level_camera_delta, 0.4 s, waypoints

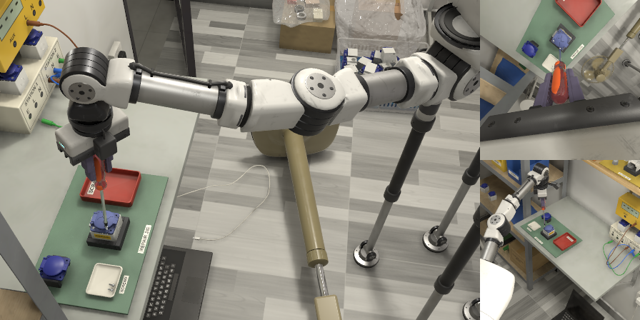R -250 794 594, -11 99 -2, 73 9 68, 22. Base. Camera 1066, 0 79 61, 100 0 0

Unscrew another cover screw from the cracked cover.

R491509460498486511478 B500500500
